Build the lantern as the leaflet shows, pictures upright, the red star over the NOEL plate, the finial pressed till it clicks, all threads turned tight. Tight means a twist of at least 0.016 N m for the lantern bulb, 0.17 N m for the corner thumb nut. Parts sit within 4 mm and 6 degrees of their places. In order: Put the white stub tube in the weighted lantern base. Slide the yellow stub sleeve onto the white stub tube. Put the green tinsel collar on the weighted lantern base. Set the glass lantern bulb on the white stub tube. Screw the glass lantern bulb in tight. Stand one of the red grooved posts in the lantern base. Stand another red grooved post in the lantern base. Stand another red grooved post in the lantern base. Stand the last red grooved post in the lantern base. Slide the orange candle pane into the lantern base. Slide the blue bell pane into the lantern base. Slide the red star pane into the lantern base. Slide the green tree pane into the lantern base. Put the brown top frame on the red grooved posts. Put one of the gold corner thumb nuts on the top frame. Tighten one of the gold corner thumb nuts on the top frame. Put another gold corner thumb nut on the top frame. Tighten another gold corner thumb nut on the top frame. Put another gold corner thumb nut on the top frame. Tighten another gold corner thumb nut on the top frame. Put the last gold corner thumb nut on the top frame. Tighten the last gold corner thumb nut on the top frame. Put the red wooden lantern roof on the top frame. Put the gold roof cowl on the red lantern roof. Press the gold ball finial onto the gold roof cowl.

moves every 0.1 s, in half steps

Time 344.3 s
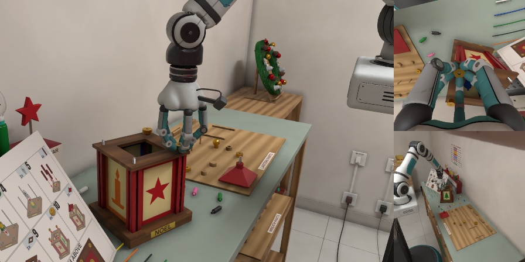C520 R497578449500600500400500508019t500483646i516493646m510514645r490514645l483494645e569446469

R502496501500608500500
R503496502500606500500
R503496502499606502500i481510487m489483488
R503496502499608502500
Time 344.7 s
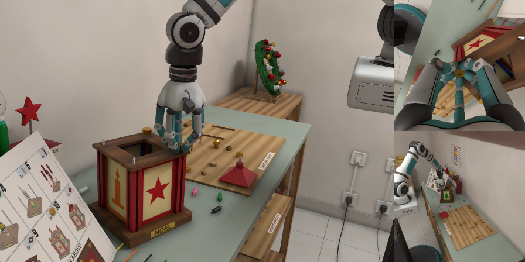C520 R497578449500600500436500577019t500483646i516494646m510514645r490514645l483494645e569446469

R504496500500608500500
R503498499500608500500
R502498501500608500500
R503496502500608500500
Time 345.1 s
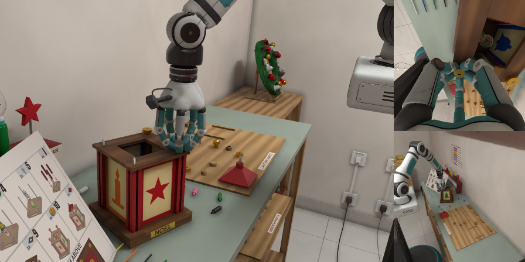C520 R497578449500600500510500599019t500483645i516494646m510514645r490515645l483494645e569446469

R503496502500608500500
R504498500500608500500
R504496500500608500500
R504496500500588500500
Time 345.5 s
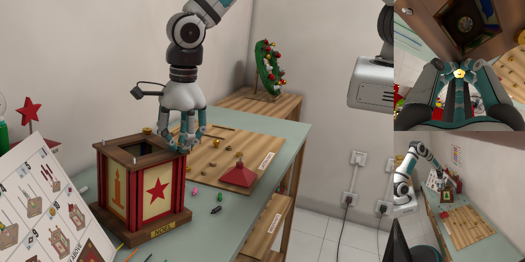C520 R497578449500600500578500562019t500483646i516494646m510514645r490514645l483494645e569446469

R503498499500546500500
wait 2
Rt500511494i484508490m491486491r507486492l515506491
Rt500504498i494503497m497494497r503495497l506502497
R504496500500498500500t500499500i501500500m501500500r500501500l500499500
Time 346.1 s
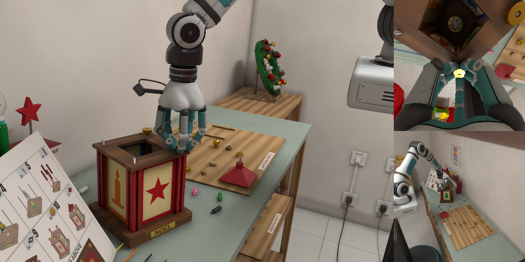C520 R497578449500600500589500545019t500483646i516494646m510515646r490515645l483495645e569446469

R503494502500496500500l500499500
R503492502500492500500t500499500m500500499r499500500l499500500
R502492501500482500500i500500499m500501499r499500499
R502494501499450502500t500498499i502500499m501502499r498502499l498499499
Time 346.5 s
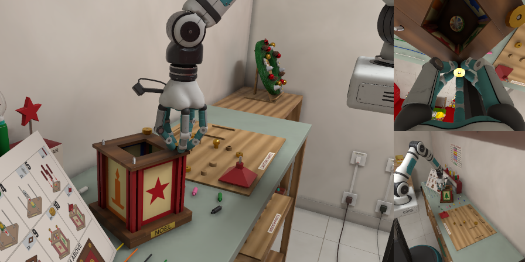C520 R497577449500600500587500549023t500480646i518493647m511516646r489516646l481494646e569445469

R502496501499416502500t500495499i506498499m503504500r497504500l495498500
R503496502500400500500t500494500i507498500m504505500r496505501
R503498502500396500500i505499501m503503501l496499501
R502498501500396500500t500498501r499502501
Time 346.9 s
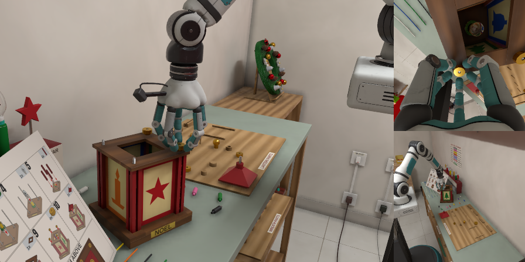C520 R497577449500600500534500594034t500475646i524492646m514521646r485520646l477492646e569445469

R502498501500396500500
R503496499500396500500l499500500
R504498500500396500500
R503498502500396500500
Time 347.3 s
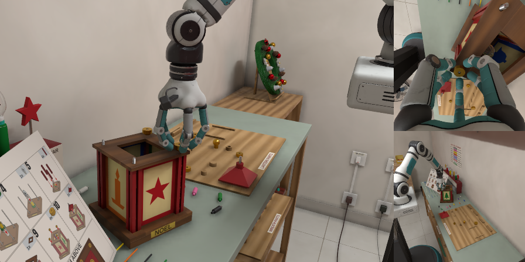C520 R497577449500600500459500591036t500474646i525492647m515521646r485521646l476492646e569445469

R503498502500398500500
R502496501500398500500r499500500
R502496501500396500500
R502498501500396500500
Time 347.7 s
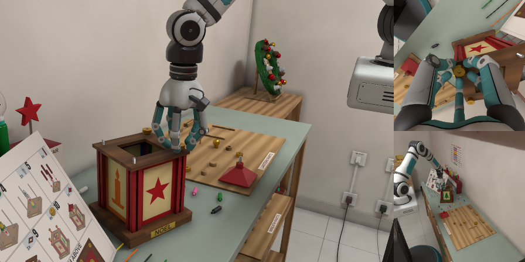C520 R497577449500600500407500538036t500474646i525492647m515521646r485521646l476492646e569445469

R503498502500396500500
R503498502500396500500
R502498501500396500500
R503498499500396500500
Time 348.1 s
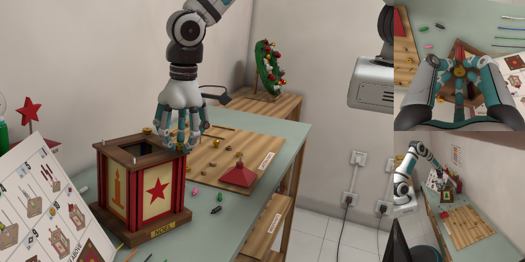C520 R497577449500600500407500462036t500474646i525492647m515521646r484521646l476492646e569445469

R503496499500396500500
R503496502500396500500
R503498502500398500500
R503500502500398500500
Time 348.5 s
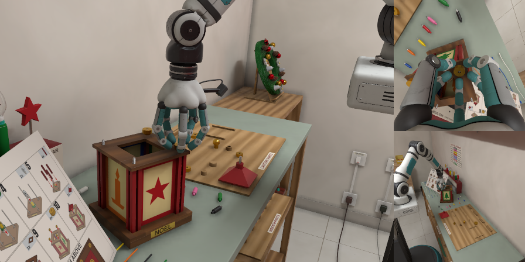C520 R497577449500600500459500409036t500474646i525492647m515521646r484521646l476492646e569445469

R503502499500396500500
R502502501499396502500
R502500501499396502500
R503498502500396500500
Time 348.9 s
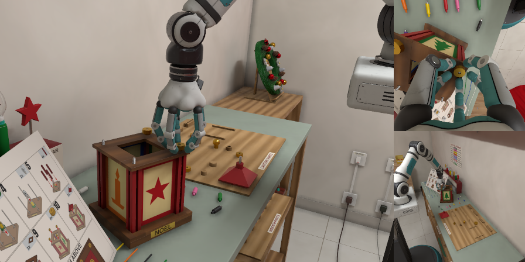C520 R496578449500600500534500406036t500474646i525492647m515521646r484521646l476492646e569445469

R504498500500396500500
R504498500500424500500
R503498502500464500500
R502498501
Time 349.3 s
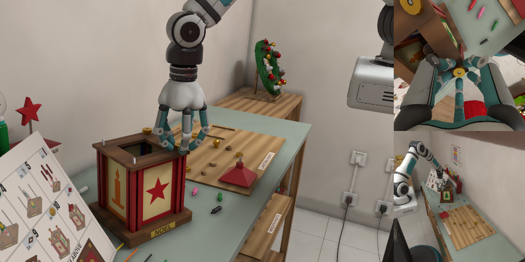C520 R497578449500600500578500437036t500474646i525492647m515521646r484521646l476492646e569446469

hold
hold
Rt500503500i496501500m498497500r502497500l503501500
Rt500504500i495501500r504495500l506502500
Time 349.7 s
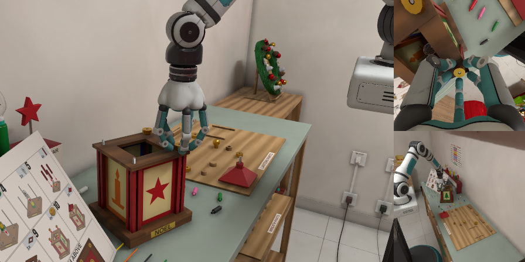C520 R497578449500600500578500437035t500475646i524492647m515521646r485521646l476492646e569446469

R503498502500502500500t500504500i495502500m498496500r503496500l504501500
Rt500505500i495502500m497496500r503496500l504501500
R502498501500514500500t500504500i495502500m497496500r503496500l504501500
R502498501499532502500t500504500m497496500
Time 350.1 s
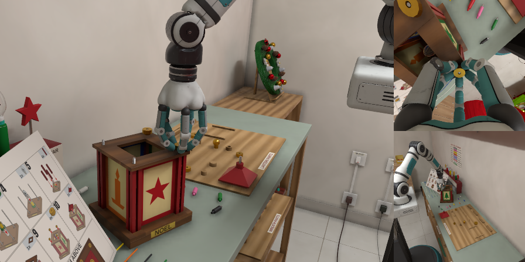C520 R497578449501600500575499434024t500480647i519494647m512516647r488516647l481494646e569446469

R503498502499558502500t500503499i494502497m497496498r503496498l504502498
R504498500500584500500t500508496i487504493m493491494r507490493l510504494
R503500499501600498500t500510494i484505490m491488491r509487490l514504491
R502498501500604500500t500511493i484506490m490488491r509486490l515504491
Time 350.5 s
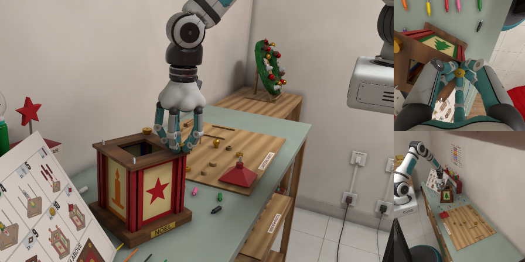C520 R497578449500600500519500402020t500482646i517494646m511514646r490514646l483494645e569446469

R503498502500604500500t500513492i481507488m488486489r511484489l517505490
R503496502500604500500t500514492i480507487m488485488r511484488l518506489
R502496501500604500500r512484488
R503496499500604500500
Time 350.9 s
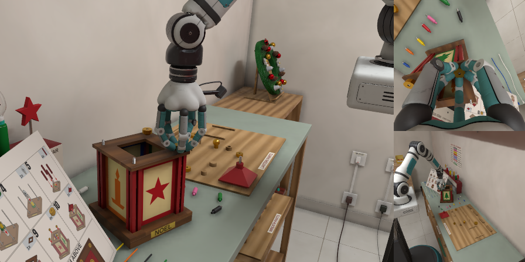C520 R497578449500600500445500416019t500482646i517495646m510514645r489514646l484494645e569446469

R503496499500604500500
R502496501500604500500
R503496502500604500500
R503496502499604502500
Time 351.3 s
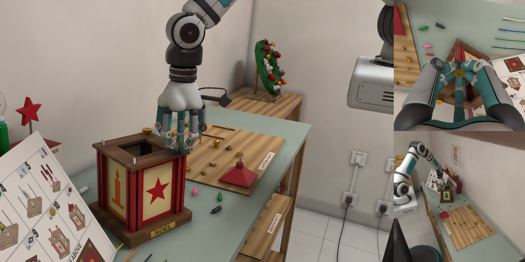C520 R497578449500600500402500478019t500482645i517495646m510514645r489514646l484494645e569446469

R503496499499604502500
R503496499500604500500
R502496501500604500500
R502496501500604500500
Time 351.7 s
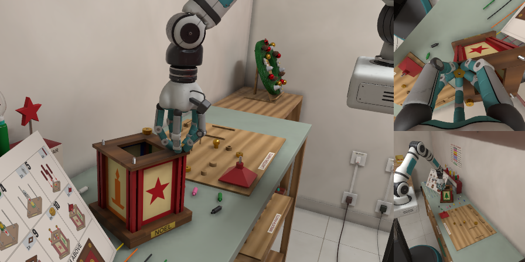C520 R497578449500600500415500552019t500482646i517495646m511514645r490514646l484495645e569446469

R503496499500604500500
R502496501500604500500
R502496501499604502500t500509495i486505492m490491493r508488492l513501493
R503496502499604502500i488507492m489493493r506487492l513499493
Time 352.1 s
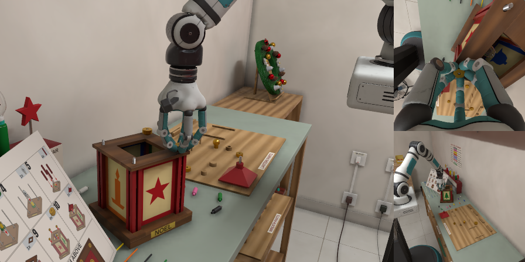C520 R497578449500600500475500597019t500483645i515492646m513512645r492516646l482497645e569446469

R504496500500604500500i489509492m487494493r505486492l514497493
R503496499500606500500t500510495i488510492r505485492l516497493
R503496499500606500500t500511494i486511490m484491491r506483490l518496491
R504496500500578500500t500513493i484513489m483490489r506480488l520496489
